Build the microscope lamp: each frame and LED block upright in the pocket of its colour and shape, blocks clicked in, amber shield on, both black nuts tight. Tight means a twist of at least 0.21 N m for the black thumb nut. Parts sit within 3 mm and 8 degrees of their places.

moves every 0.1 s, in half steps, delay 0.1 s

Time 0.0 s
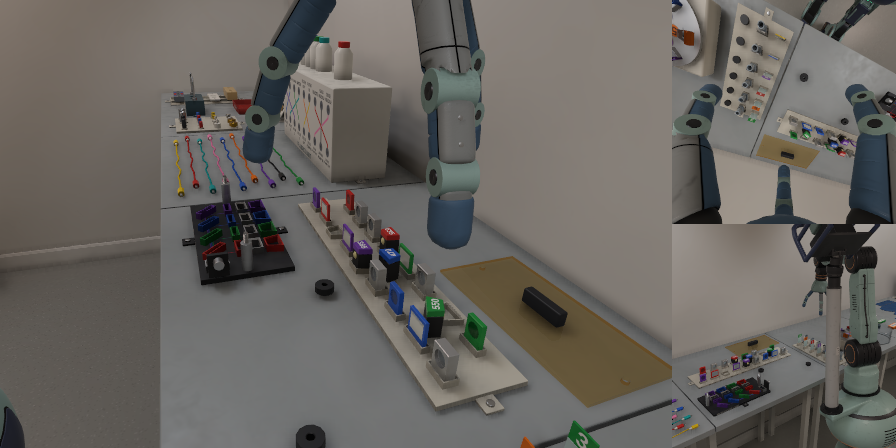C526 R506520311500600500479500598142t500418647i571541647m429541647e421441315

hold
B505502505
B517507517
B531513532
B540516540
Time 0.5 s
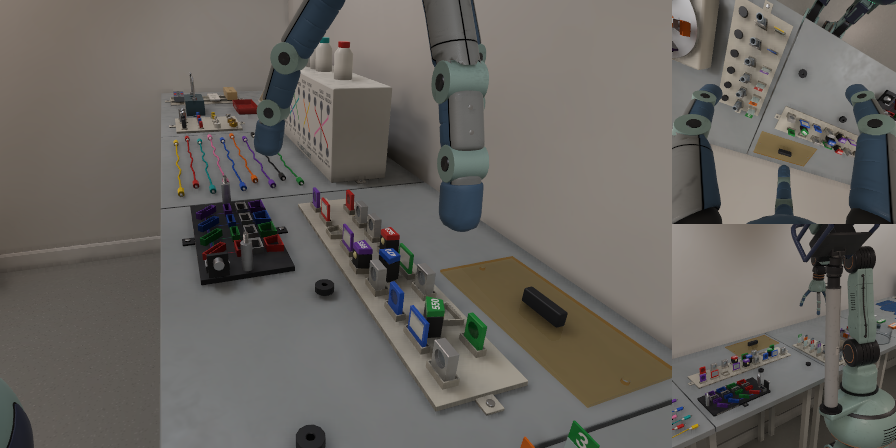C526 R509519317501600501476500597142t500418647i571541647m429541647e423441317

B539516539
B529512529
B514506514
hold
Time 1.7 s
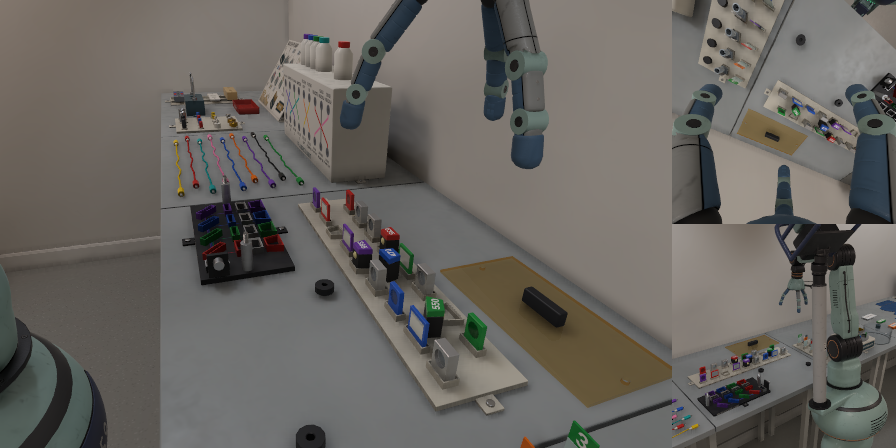C526 R522520338500600500466500594142t500418647i571541647m429541647e437441330

R513550509500514500500t500511500i491495500m509495500
R512552511500514500500t500507499i491495499m509495499
R512554511500514500500t500506500i491495500m509495500
R512554511500514500500t500505500i491495500m509495500
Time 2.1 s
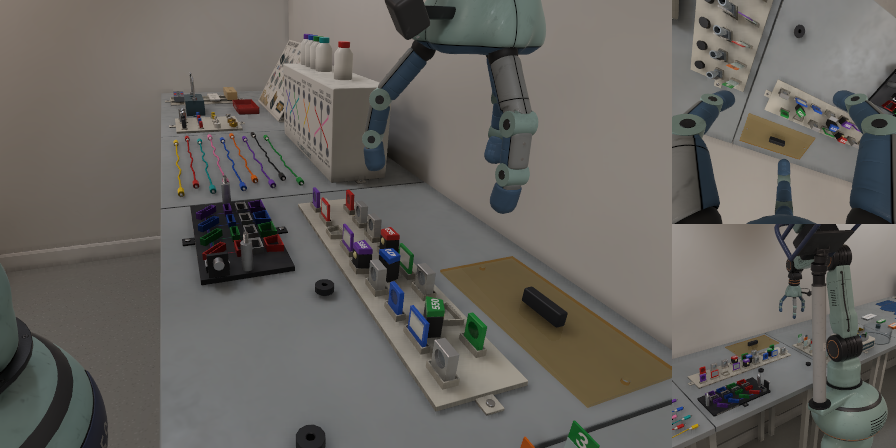C526 R525531340500600500476500597117t500433647i557533647m443533647e442442331

R514554512500514500500t500506500i490494500m510494500
R512552511500514500500t500507500i490494500m510494500
R512552511501514498500t500508500i490494500m510494500
R513554509501514498500t500508500i490494500m510494500
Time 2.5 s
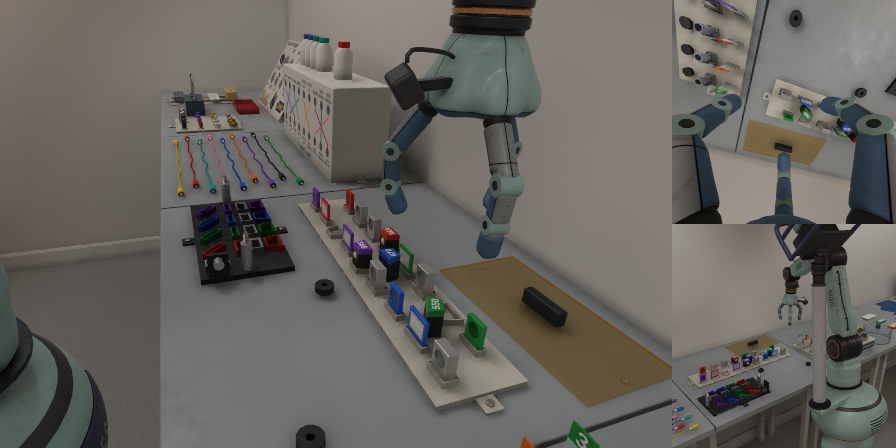C526 R528543343500600500487500599094t500440647i546526647m454526647e449445332

R513552509500514500500t500508500i490494500m510494500
R512552511500514500500t500508500i490494500m510494500
R514554512500514500500t500508500i489494500m511494500
R512552511500514500500t500511500i494497500m506497500
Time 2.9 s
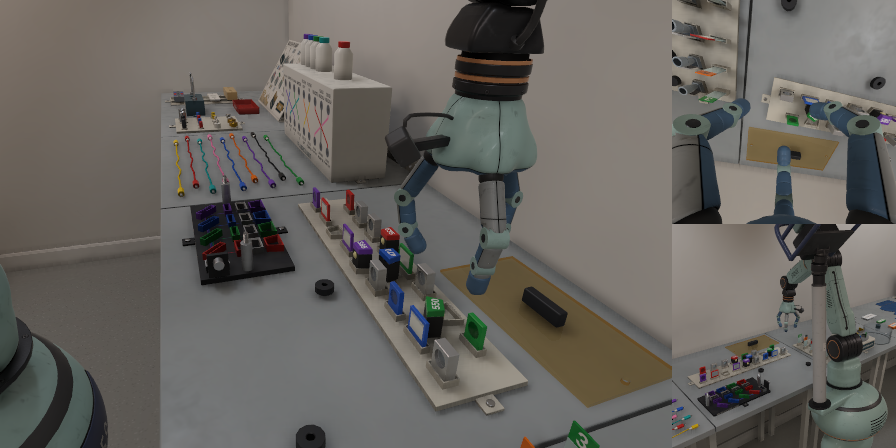C526 R530553345500600500496500600073t500449647i536521647m464521647e456448334

R512552511500514500500t500512500i495497500m505497500
R512554511501514498500t500512500i497498500m503498500
R513554509499514497500t500503499i494497498m506497498
R510552507500514500500t500515495i479488491m521488491
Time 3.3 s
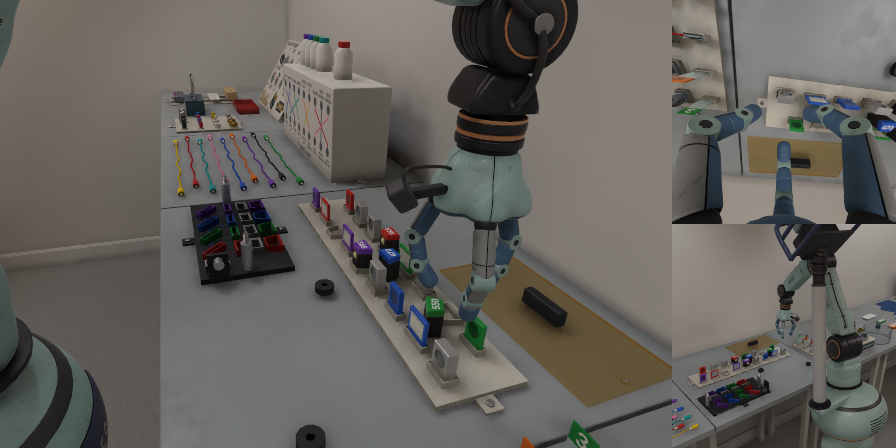C526 R534566348500600500508500600051t500464647i528516647m472516647e463452336

R508552506500514500500t500505499i495497499m505497499
R504552505500514500500t500516496i485491494m515491494
R503538504500510500500t500497502i511506504m489506504
R502520501t500496502
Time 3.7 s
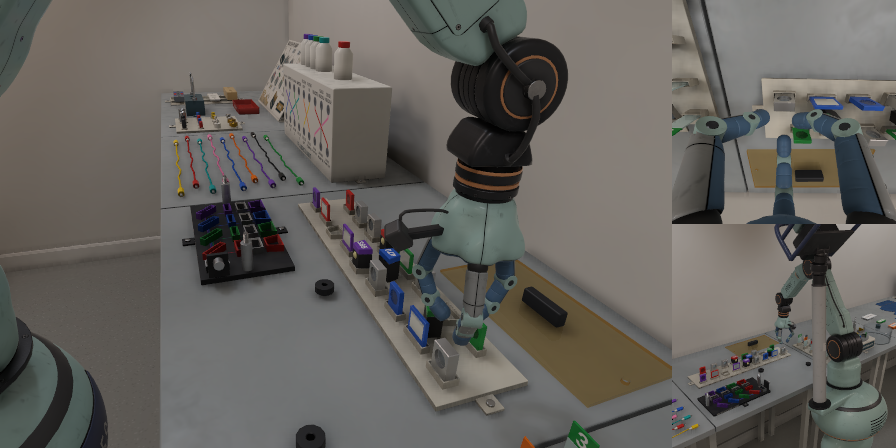C526 R535577349499600500519500598023t500476644i515508642m485508642e470457337

hold
hold
hold
R500500500
hold
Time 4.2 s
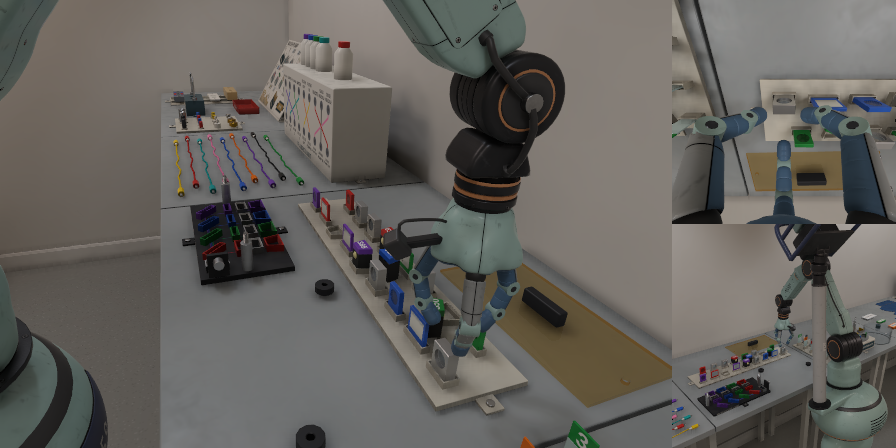C526 R535579349499600500519500598046t500469646i527515646m473515646e472458338

hold
R498516499t500504500i496498500m504498500
R495532497
R496532498500502500500t500504500
R498522499t500504500i496498500m504498500
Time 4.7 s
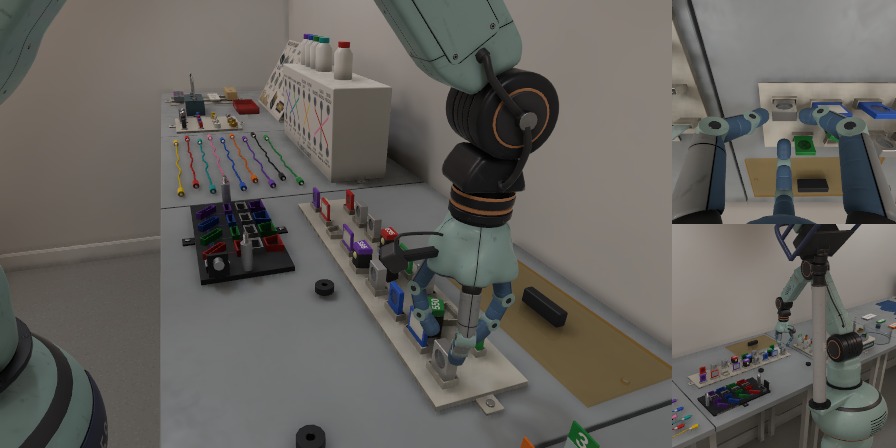C526 R535582349499600500519500598040t500472646i524514646m476514646e473460338

R498512499t500504500
Rt500504500i496498500m503498500
Rt500499500i501500500m504498500
hold
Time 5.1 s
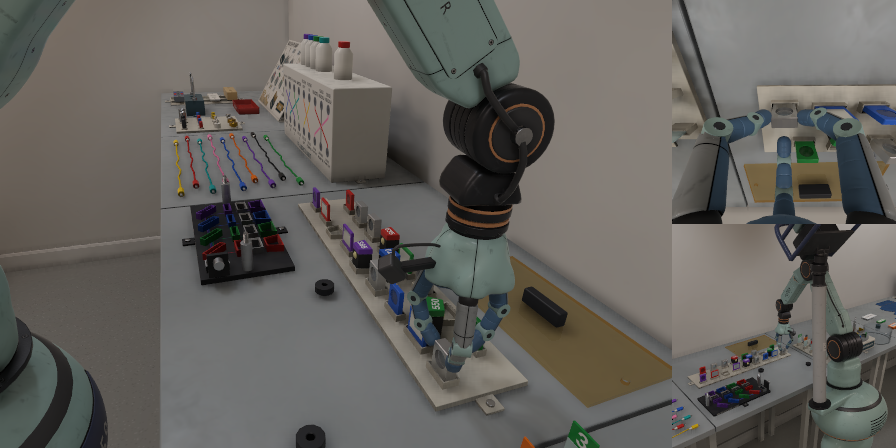C526 R534585348500600500520500598033t500475647i521513647m479512646e475461338

Rm504498500
Rm504498500
Rm504498500
Rm504498500
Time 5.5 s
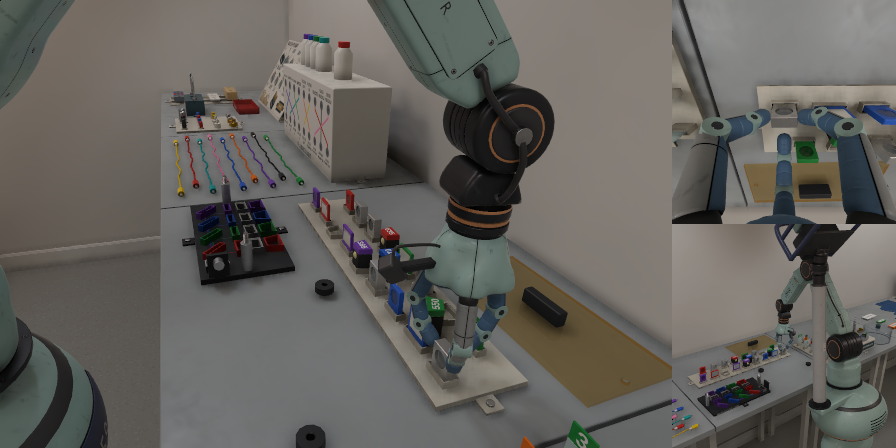C526 R534585348500600500520500598032t500474647i523513646m484510646e475461338

Rm504498500
Rm504497500
Rm504497500
Rm504497500
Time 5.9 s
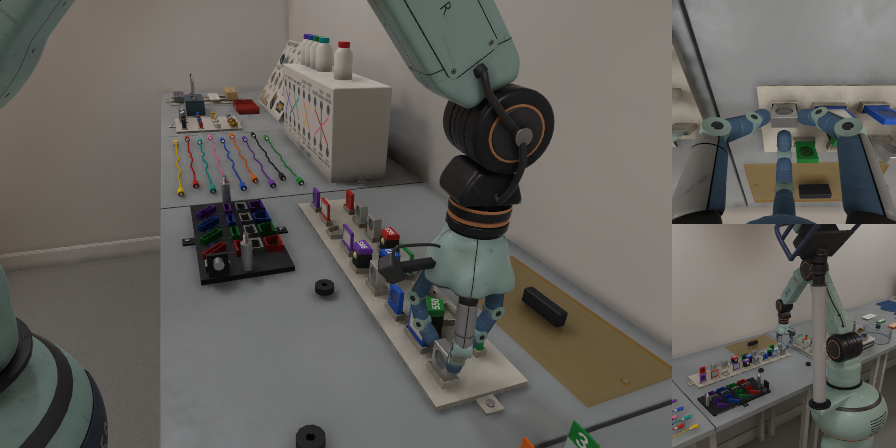C526 R534585348500600500520500598028t500474647i523513646m488507646e475461338

Rm504498500
Rm504498500
Rm504498500
Rm504497500
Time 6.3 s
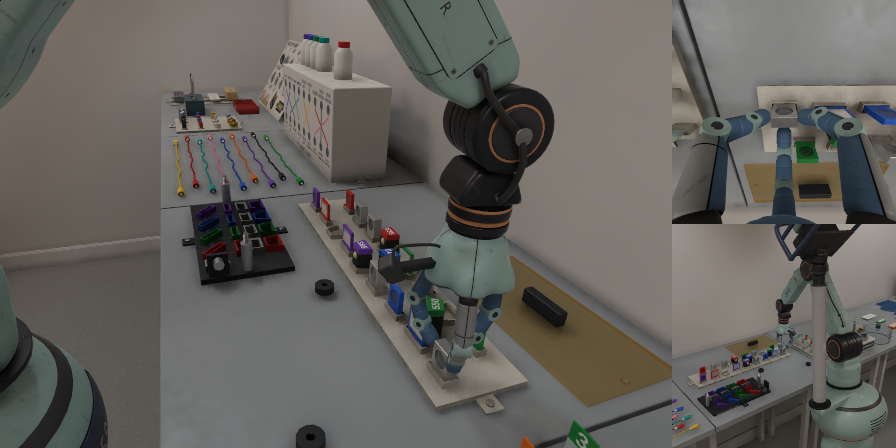C526 R534585348500600500520500598025t500474646i523513646m492505647e475461338

Rt500503499i496498499m503498498
Rt500507498i492495497m507496495
Rt500505499i494496498m504498497
hold
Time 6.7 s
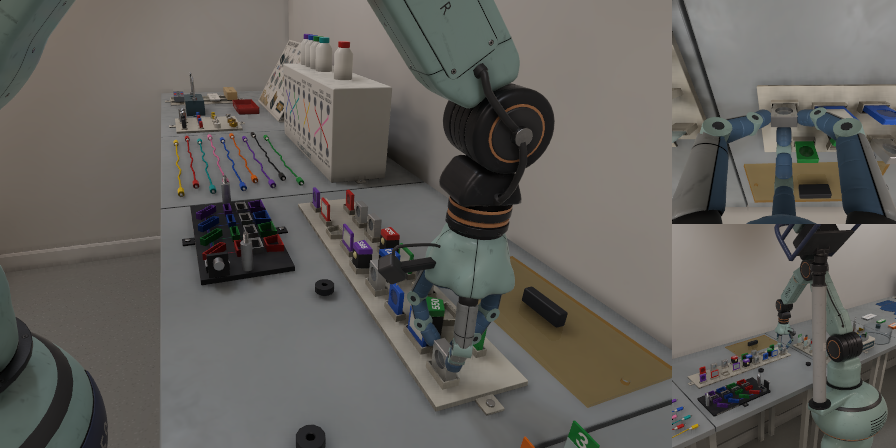C526 R534585348500600500520500598020t500476646i521513646m496502645e475461338

Rt500504499
Ri495497498
hold
Ri494496498
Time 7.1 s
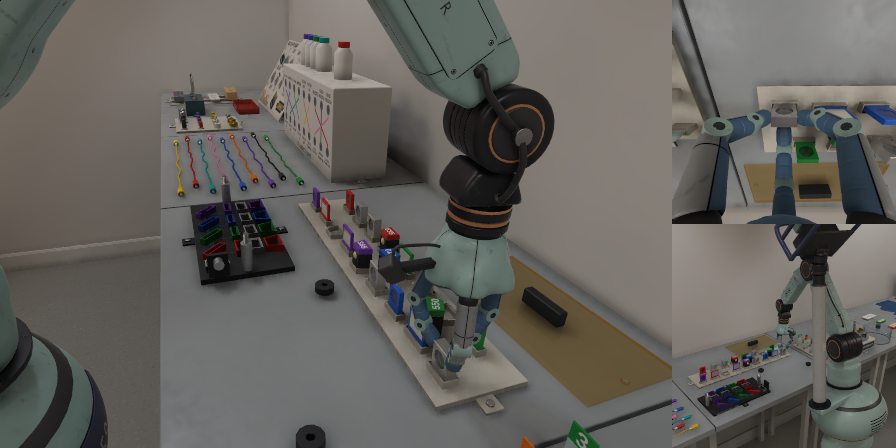C526 R534585348500600500520500598020t500476646i521513646m496502645e475461338

hold
R502496501t500505498m504498497
R502474501
R499450502500498500500
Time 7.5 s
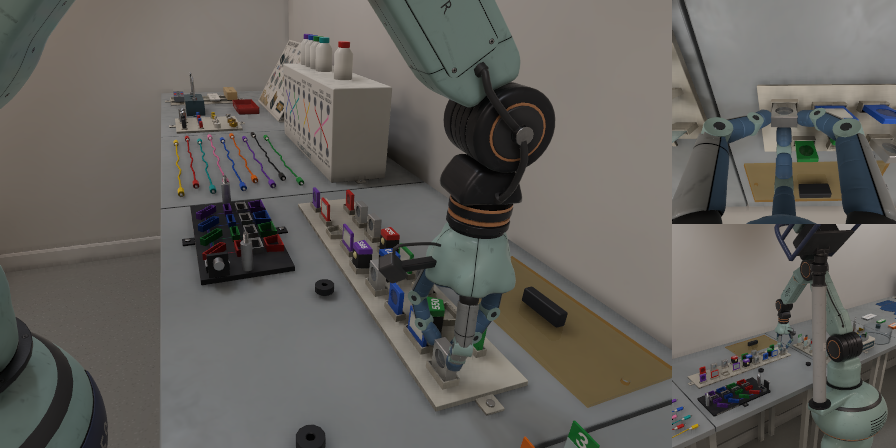C526 R535585349499600500520500598019t500476646i521513646m496502645e475461338

R490424506500488500500i494495497
R479412514500478500500
R455430533499466502500t500505498i493495497m504497498
R432462552499458502500t500506498
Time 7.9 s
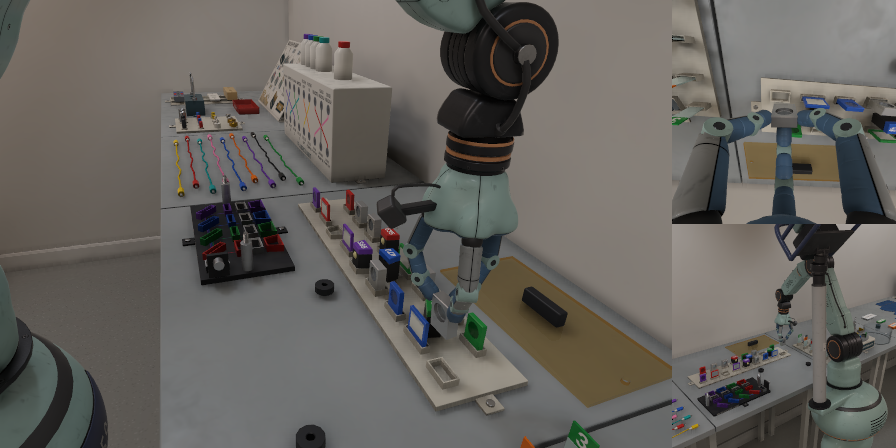C526 R531568351500600500509500600019t500476646i520513646m496502645e465454337

R419484563499454502500
R414496567499454502500m505498497
R415500566501456503500
R415500566501456503500
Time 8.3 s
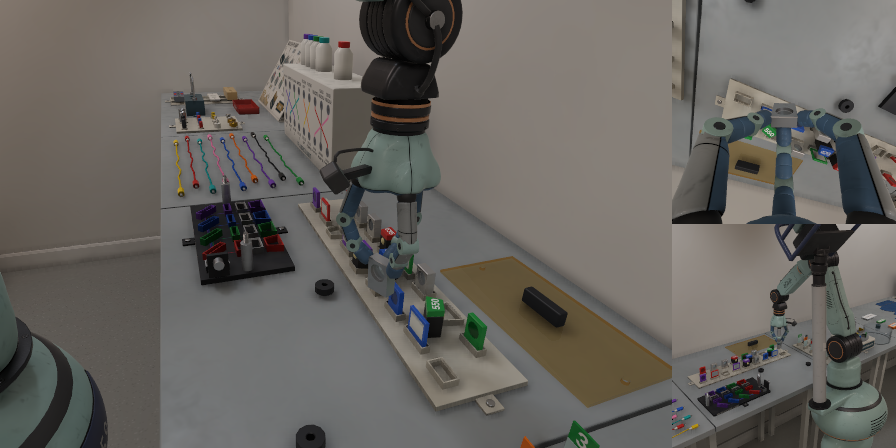C526 R513565364500600499474501597019t500476646i520513646m496502645e453447339

R415500566499454502500
R412500567499454502500
R412500567501456503500
R415500566501456503500
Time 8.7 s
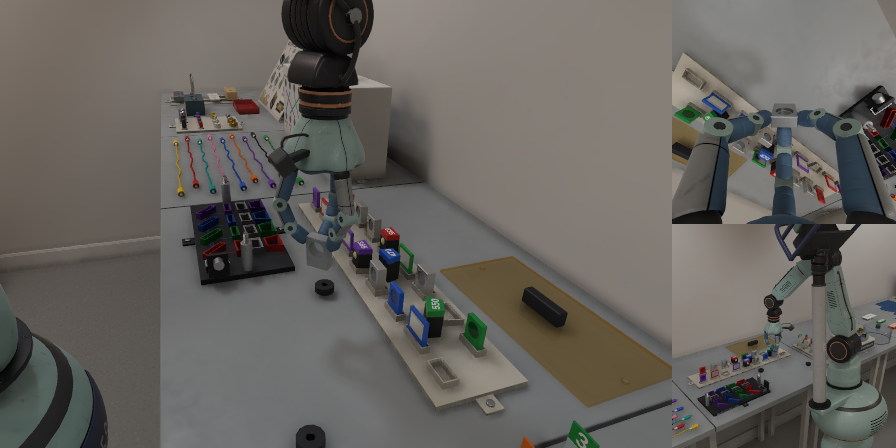C526 R494565378500600498443502582019t500476646i520513646m496502645e444444341

R415500566501454503500
R414500567499454502500
R415500566499456502500
R415500566501456503500
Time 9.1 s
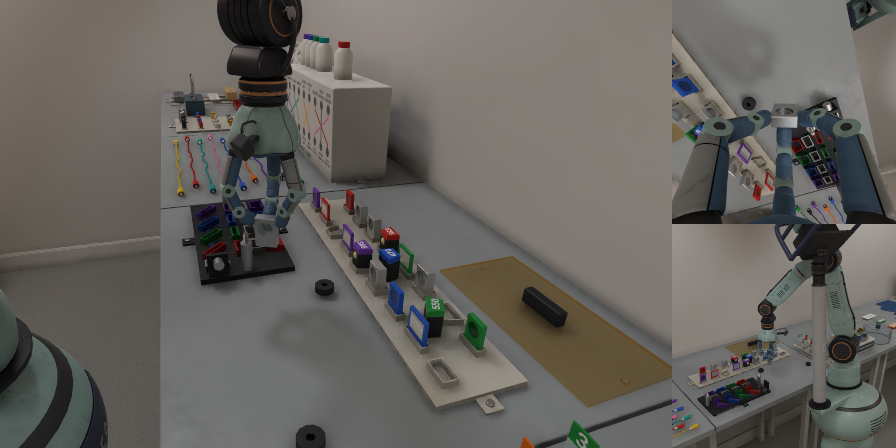C526 R475565392500600496419503558019t500476646i520513646m496502645e438443343

R415506566501454503500i493494497m504498498
R421516562499456502500
R441542548500464500500
R467562528502474501500
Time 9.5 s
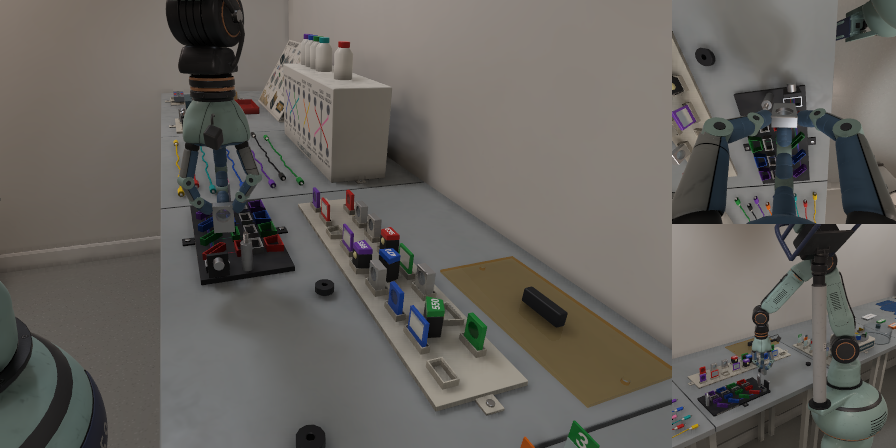C526 R457568405502600496404503529019t500476646i520513646m496503645e435443348

R487552511501486503500
R495528504
R500510500502500501500
hold
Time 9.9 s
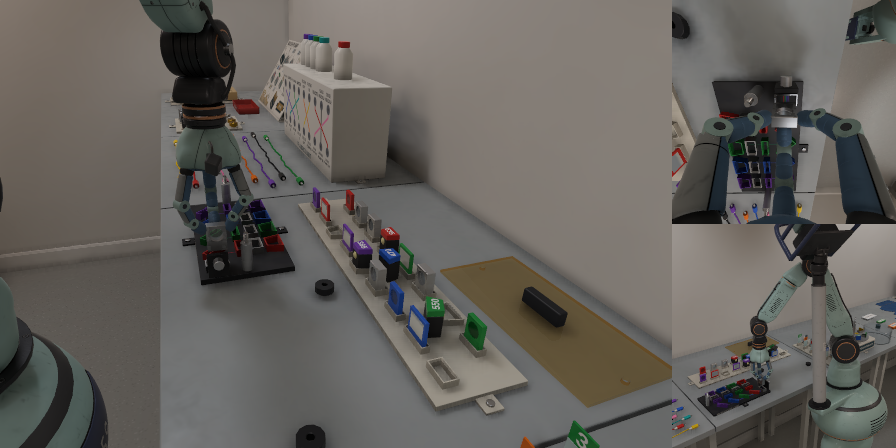C526 R453577407501600496402502520019t500476646i520513646m496503645e437447357

R500500500
hold
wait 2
R497512496498498499500
R496524495496496498500
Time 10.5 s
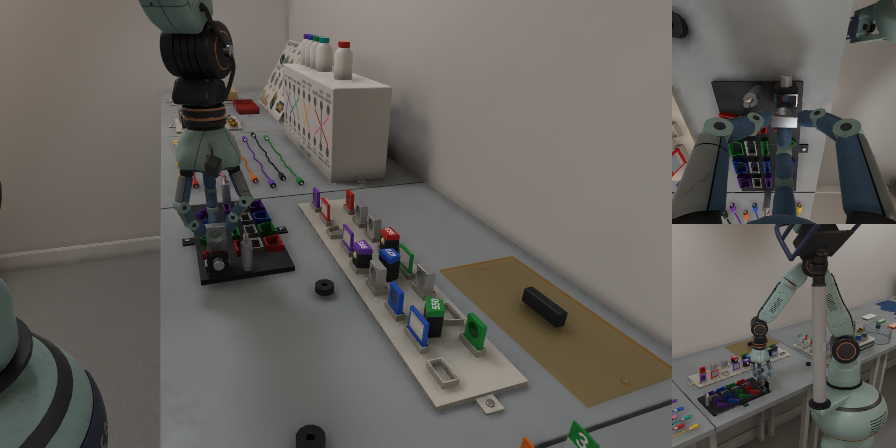C526 R453577407501600496402502520019t500476646i520513646m496503645e437447357

R497526496496496498500
R500520500
R500516500
R500514500
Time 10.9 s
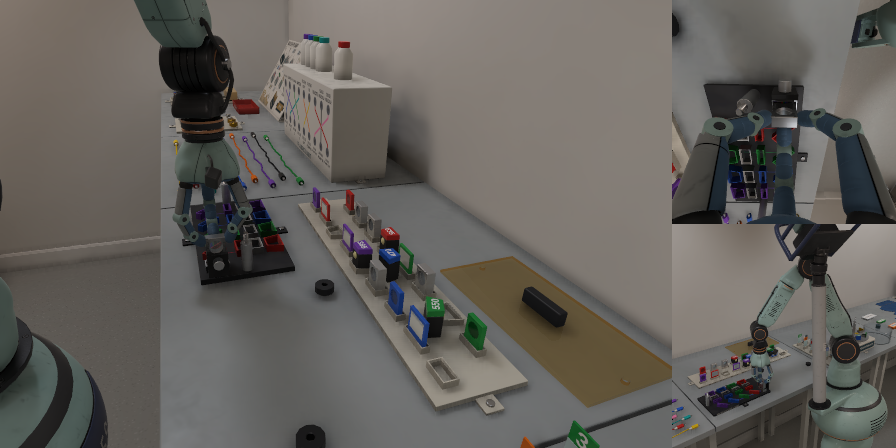C526 R453582406502600494402503518019t500476646i520513646m496503645e439449361

R500514500
R500512500
hold
R500502500
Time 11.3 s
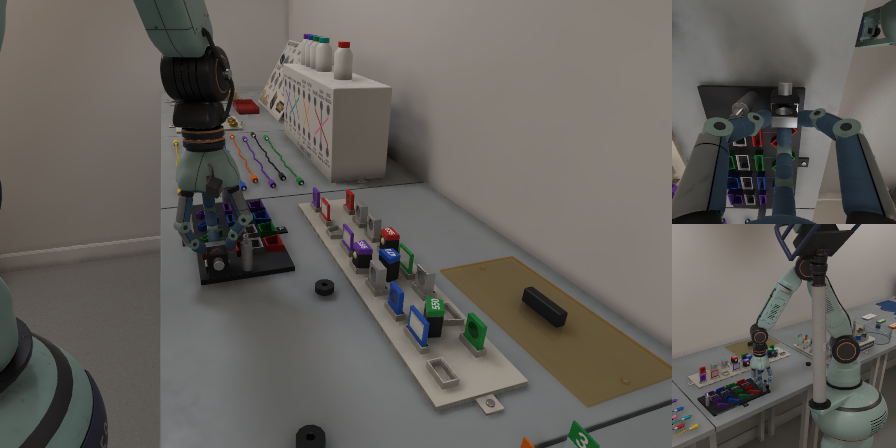C526 R453585406502600494402503517019t500476646i520513646m496503645e440450364

hold
R500500500
Rt500505498i495495498m503498499
Rt500502499i498498499m501499499
R500498500t500499500i501501500m499501500
Rt500497500i503502500m497502500
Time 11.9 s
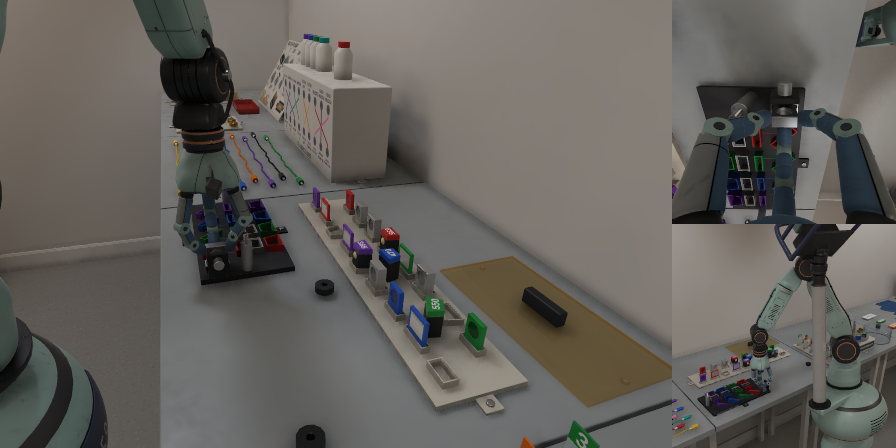C526 R453585406502600494402503518020t500476646i521513646m496503646e440450364

Rt500495500i504502500m495503500
R500498500t500491500i508503500m482510501
R502494501t500490500i505502500m482510501
R503476499500502500500t500490501i500499500
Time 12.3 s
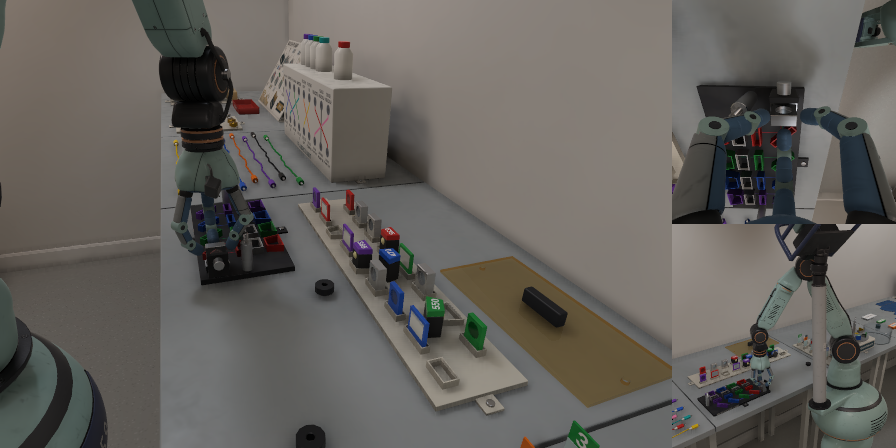C526 R453585406503600494402503518034t500472646i526516646m486508646e439450363

R507454504500510500500t500491501
R526444523502534501500t500497501m497502500
R546448545502556501500t500505500
R564466563502566501500t500508500
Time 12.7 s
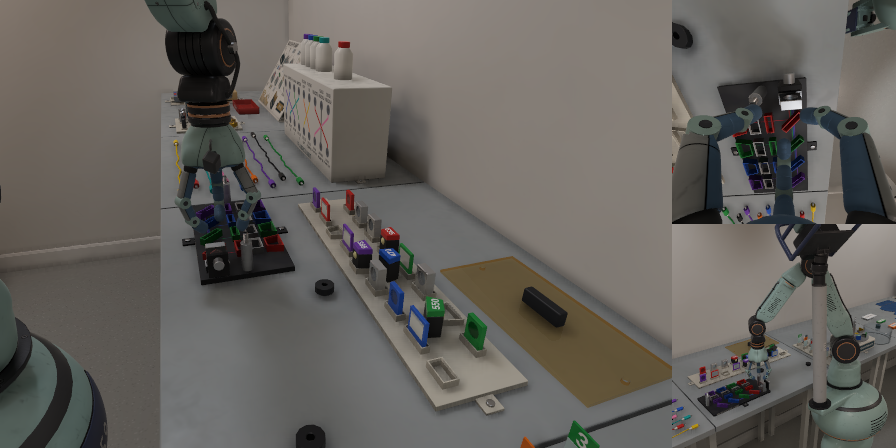C526 R455576408502600495404503529047t500463646i525515646m476514646e438447358

R572488573502568501500
R575500576503570499500
R575502576504570497500
R574502574504568497500
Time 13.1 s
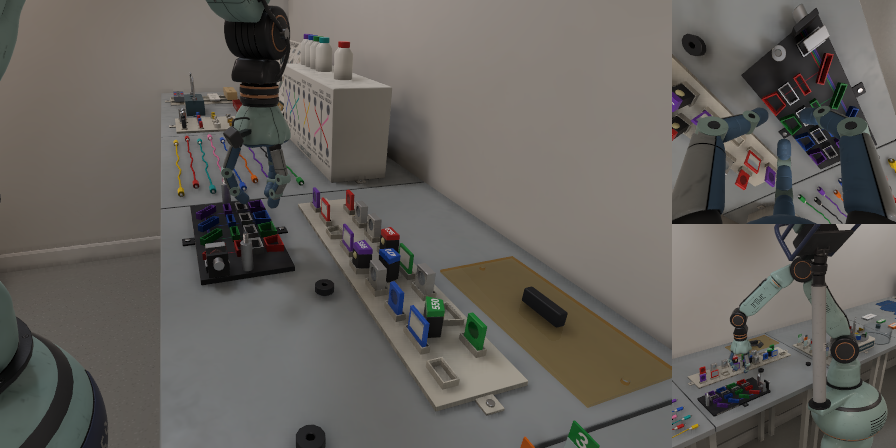C526 R472572426499600496436502577042t500471646i525515646m475514646e444453366

R576502574504568497500
R574502574504568497500
R572506573502568496500
R563522565502564496500
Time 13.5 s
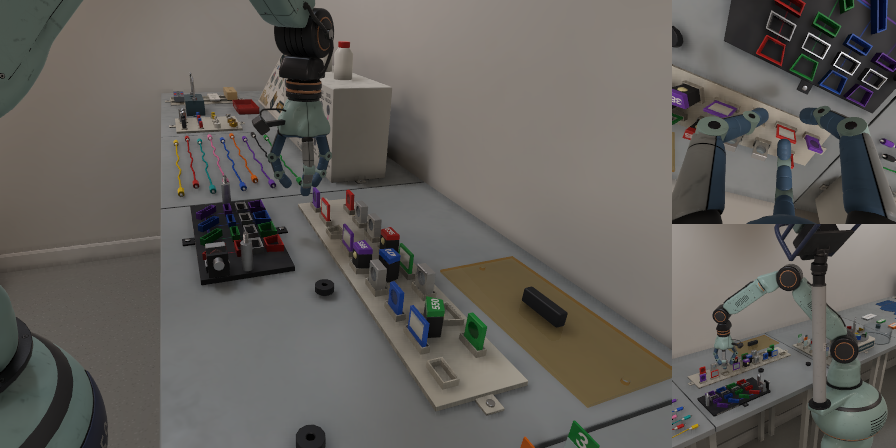C526 R488572443498600499483501599042t500471646i525515646m475514646e452463377

R550536551502556496500
R530532529504538497500
R510520510504518497500
R500508500501506498500
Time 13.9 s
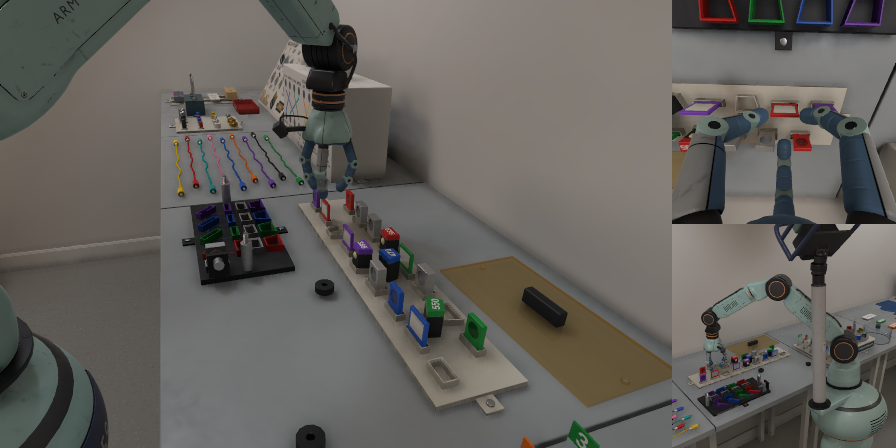C526 R496578452499600499517501599042t500471646i525515646m475514646e458475386

hold
hold
hold
hold
R496508498t500505500i497498500m504498500
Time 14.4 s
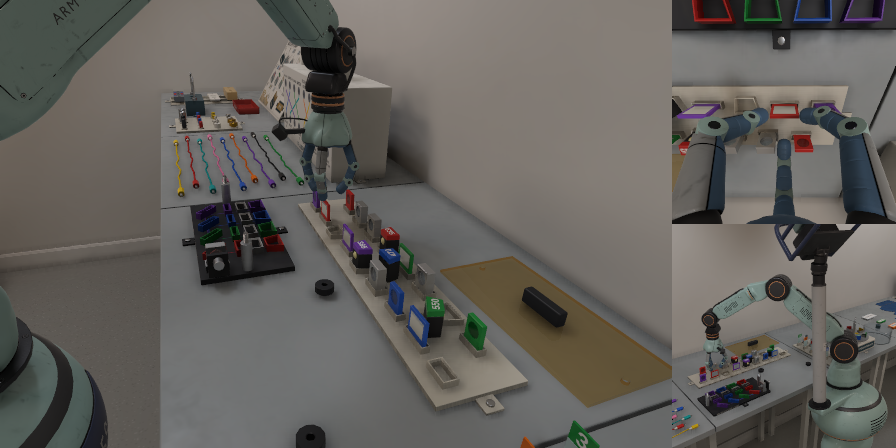C526 R496579452500600500520500598042t500471646i525515646m475514646e458475386

R492516498
R494522499t500505500i496498500m504498500
R498524499t500505500i496498500m504497500
R500524500t500505500i496498500m504497500
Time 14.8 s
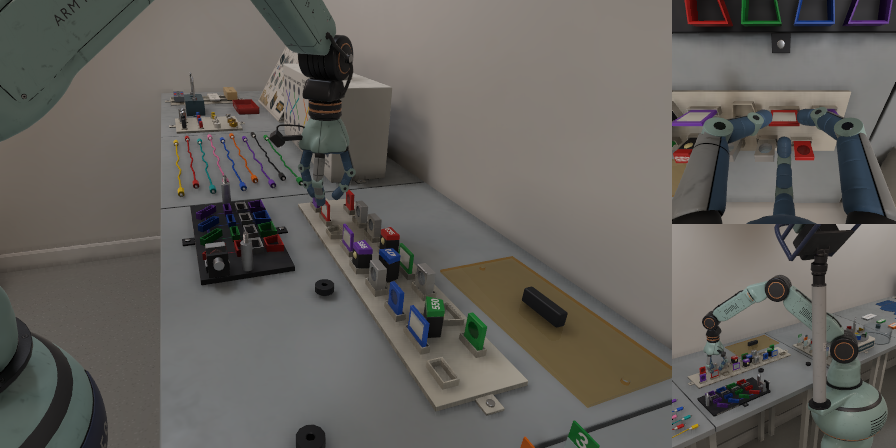C526 R495583452500600500520500598033t500476646i522513646m479512646e458476386

R500522500t500505500i496498500
Rt500505500i496498500m504498500
Rt500505500i496498500m504498500
R500500500t500505500i496498500m504498500
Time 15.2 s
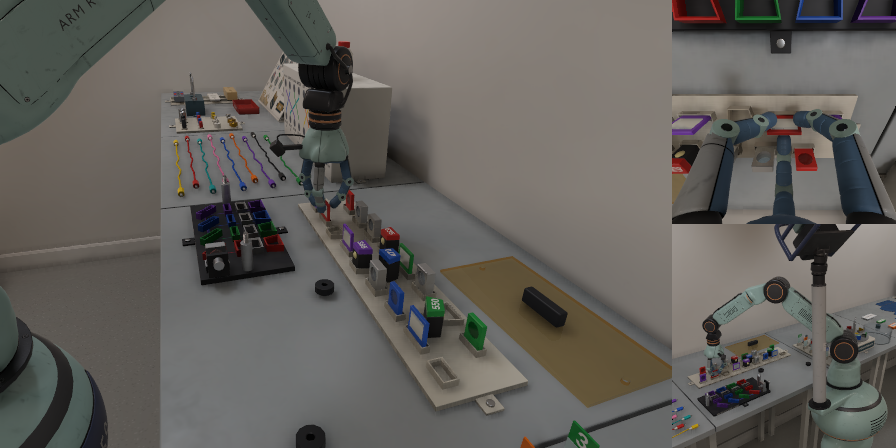C526 R495586452500600500520500598023t500482646i518511646m483510646e459478388

Rt500505500i496498500m504498500
Rt500505500i496497500m504498500
Rt500505500i496497500m504498500
Rt500505500i496497500m504497500
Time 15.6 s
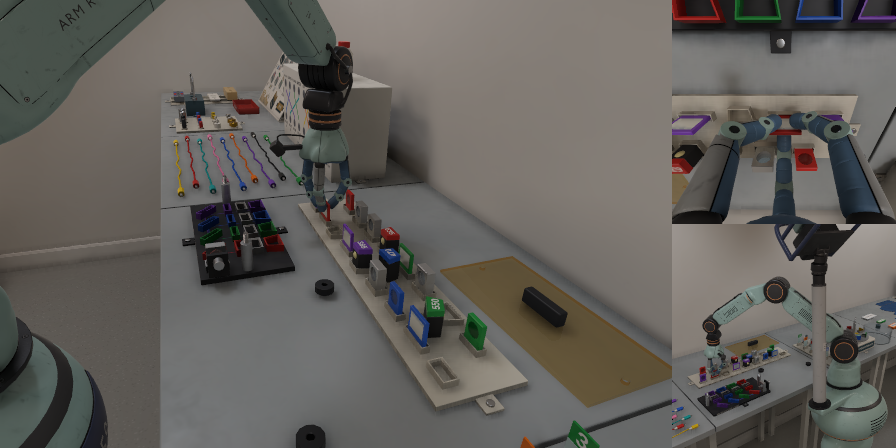C526 R495586452500600500520500598011t500489647i513508646m488507647e459478388

Rt500503500i496498500m500499500
Rt500499500i496498500
Ri496497500
Ri495497500
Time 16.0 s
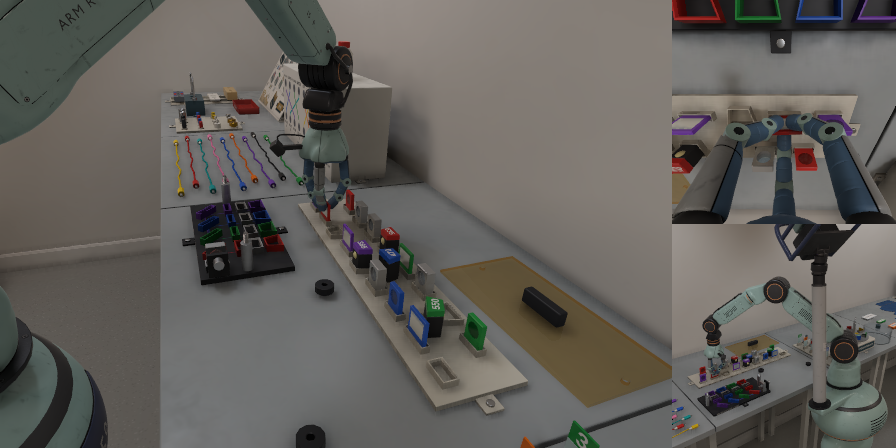C526 R495586452500600500520500598007t500490647i509505647m487507647e459478388

Ri495497500
Rt500504499i496499498m505498498
Rt500507497i493497495m509496496
Ri494497495
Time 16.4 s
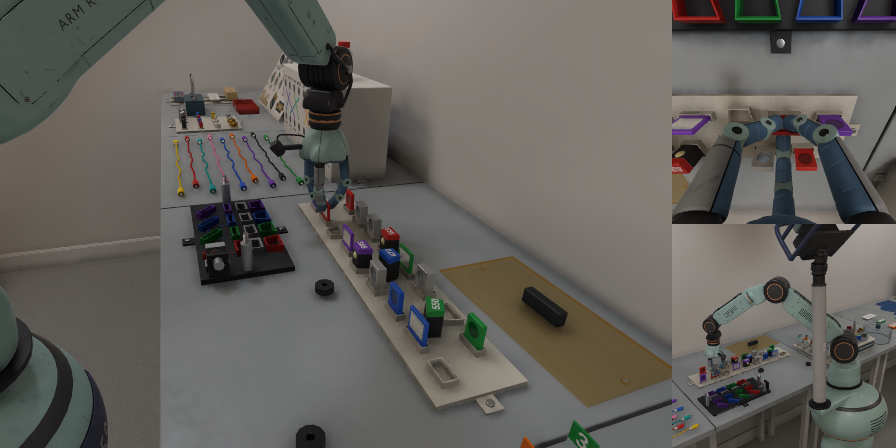C526 R495586452500600500520500598005t500490647i506503647m487506647e459478388

Rt500506497i493497496m509495496
hold
hold
R500478500
R498452499500502500500
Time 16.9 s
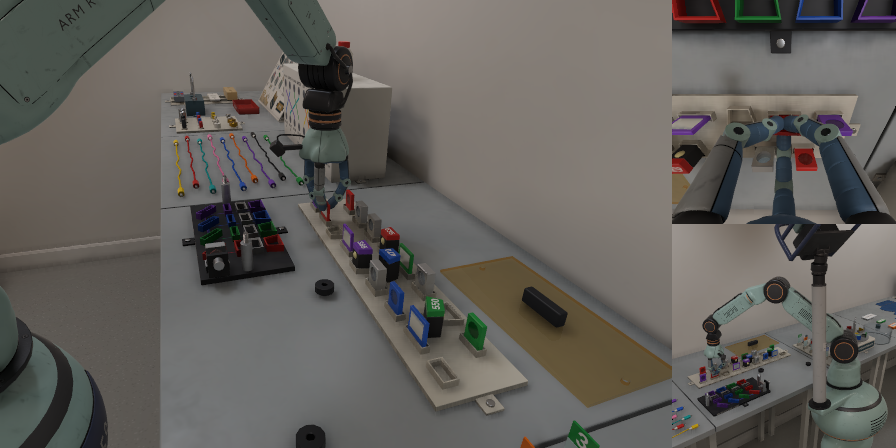C526 R495586452500600500520500598003t500492646i506503646m489506647e459478388

R496428495500508500500
R487416491501514498500
R462432473501524498500
R439456454501530498500
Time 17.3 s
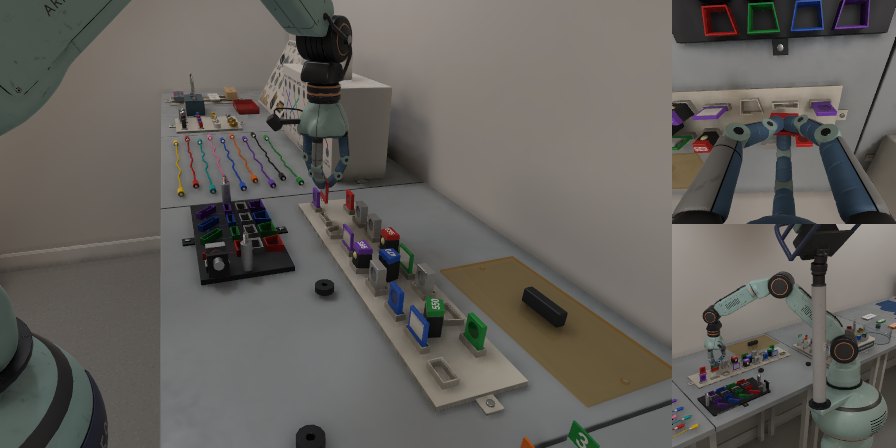C526 R494572451501600500525499597003t500492646i506503646m489506647e456470383

R425478444499532497500
R420492442499534497500
R418498441499536497500
R420500442498534499500
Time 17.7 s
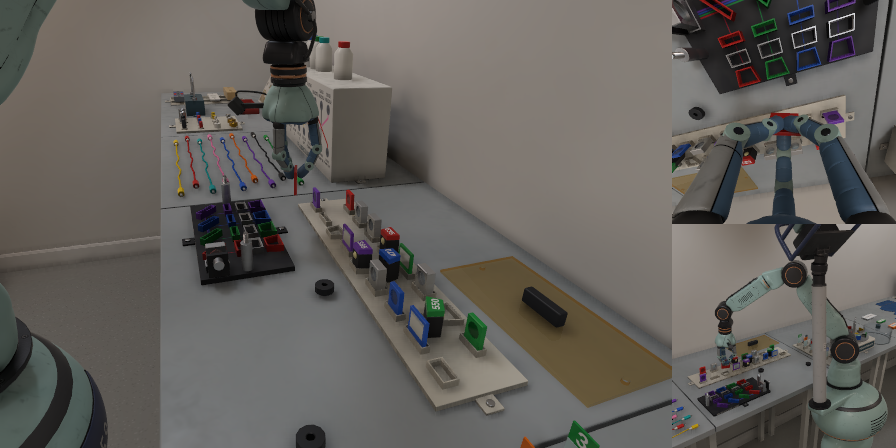C526 R479566439503600501548498588003t500492646i506503646m489506647e447457372

R418500441498534499500
R418500441499534497500
R419506439499534497500
R425516444498532499500
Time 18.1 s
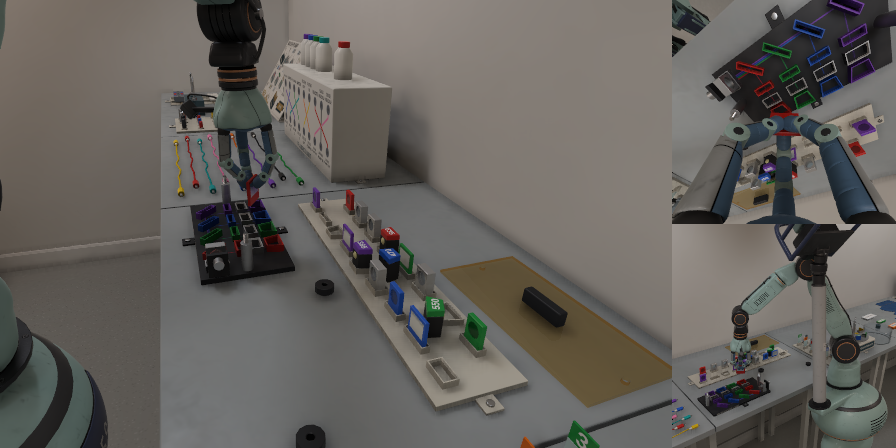C526 R462566426505600499569497573003t500492646i506503646m489506647e438449362

R446536460497528501500
R468554476497522501500
R485544490498512499500
R496522498500504500500
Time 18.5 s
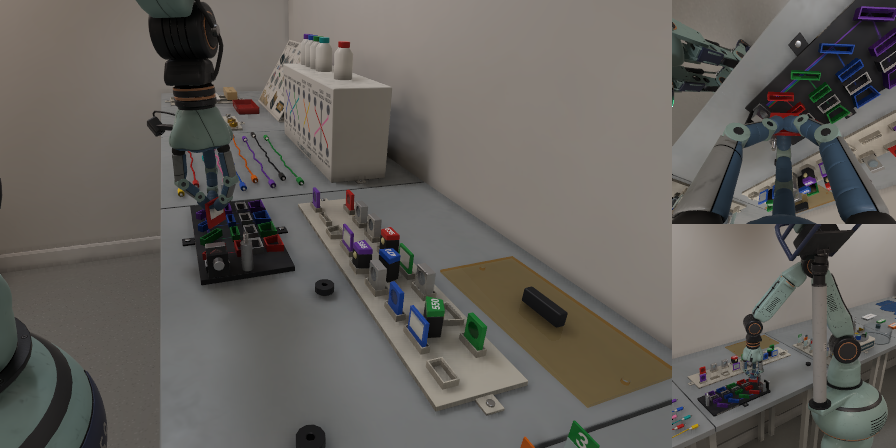C526 R450572416506600497581496558003t500492646i506503646m489506647e435447360

R500508500
hold
hold
hold
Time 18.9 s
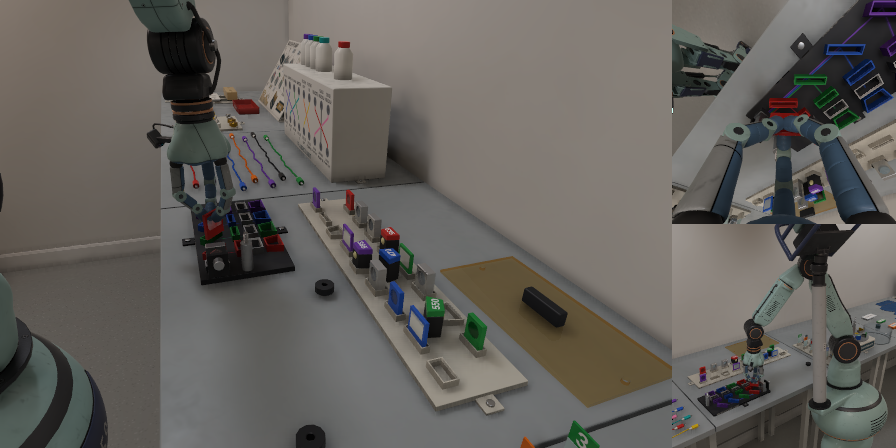C526 R449577416506600497583497556003t500492646i506503646m489506647e435448362

hold
R498514499501498503500
R496528498502494505500
R497530501
R498524499
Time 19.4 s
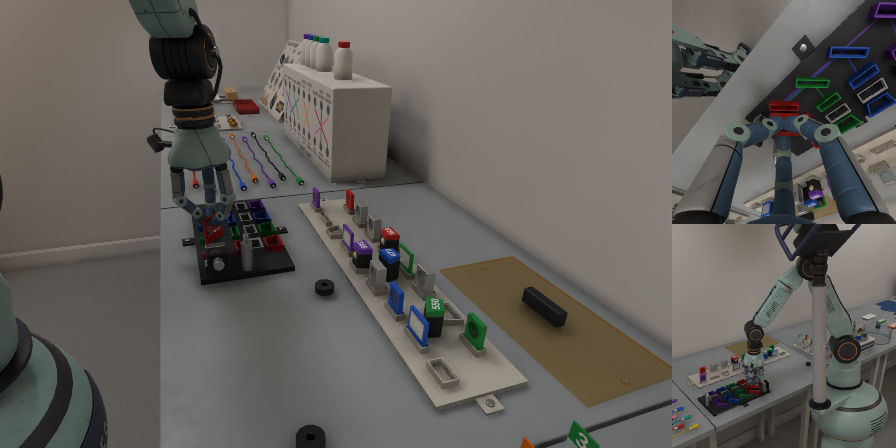C526 R449580416504600498582498557003t500492646i506503646m489506647e436449364

R498518499
R500518500
R500516500
R500514500
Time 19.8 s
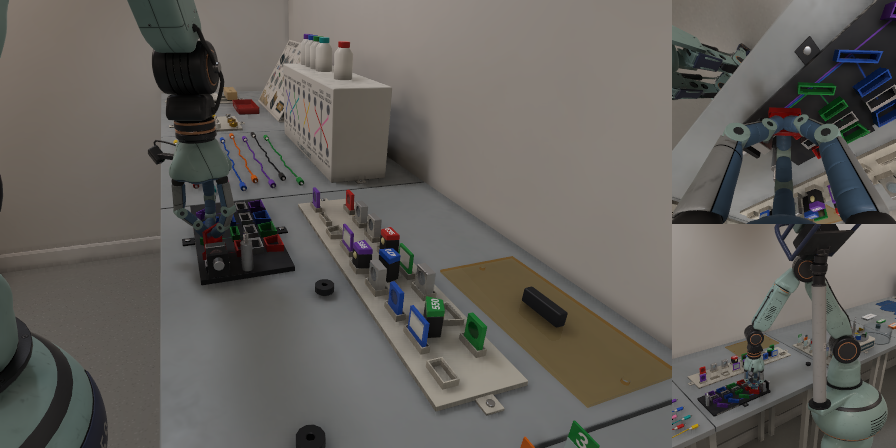C526 R449584416504600498582498558003t500492646i506503646m489506647e437451367

R500508500
hold
hold
hold
R500498500t500501499i497499498m505497497
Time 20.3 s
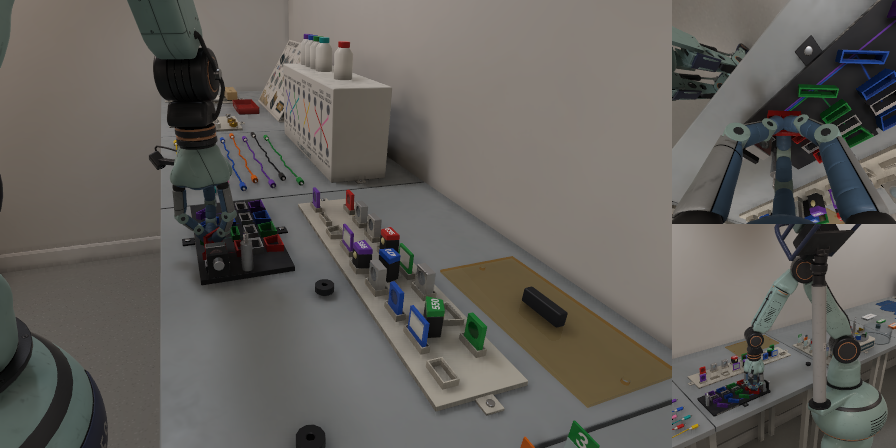C526 R449586416504600498582498558003t500492646i506503646m489506647e438452369

Rt500494500i505503499m499501499
Rt500490500i510506500m495503499
R500498500t500490501i510507501m495503500
R500494500
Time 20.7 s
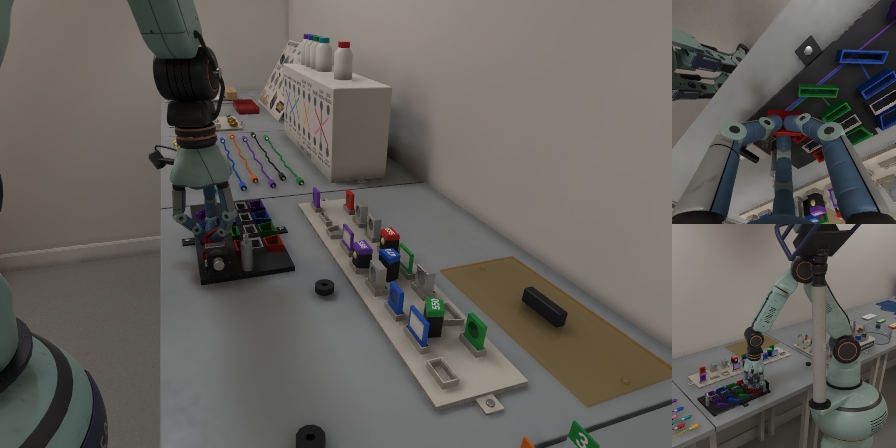C526 R449586416504600498582498558010t500487646i510505646m487507646e438452368

R500476500
R504458500500496500500i501500500
R526444502502484501500
R552440505501474503500
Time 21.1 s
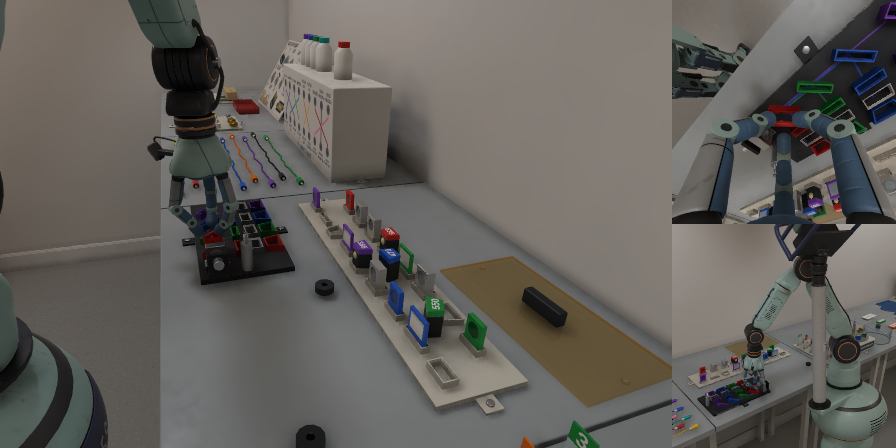C526 R449582416504600498581498558023t500481647i517510647m484509647e437450365

R578460507499468502500
R593484509499466502500
R600498508499466502500
R600500508500466500500
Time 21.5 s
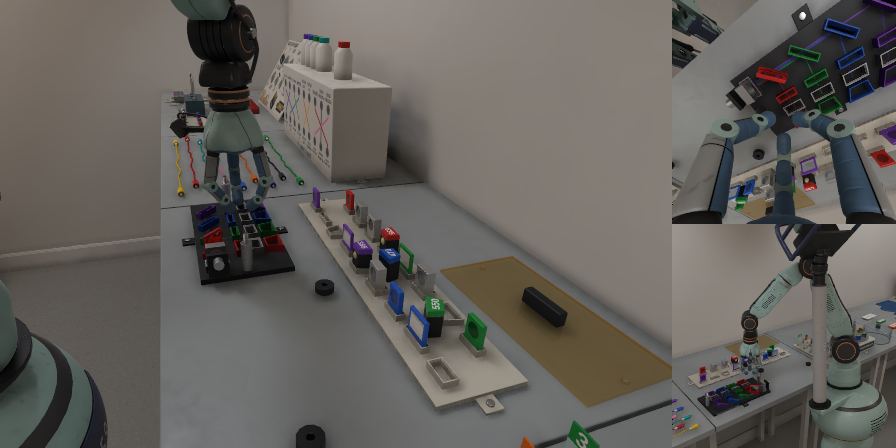C526 R464572417502600499566499575023t500480647i517509647m483509647e440449360

R600500508502466501500
R597500509502468501500
R602502509500466500500
R597508509500466500500
